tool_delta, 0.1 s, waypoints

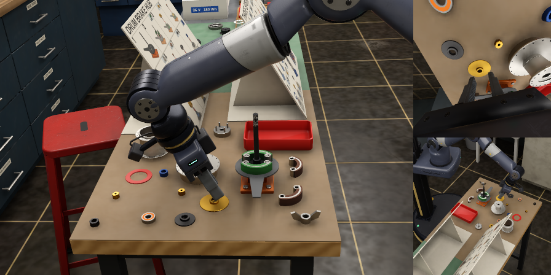R -26 537 784, 40 91 11, -26 0 97, 31. Camera 573, -3 48 88, 100 7 0

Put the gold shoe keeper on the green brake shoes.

R506498512500500500500
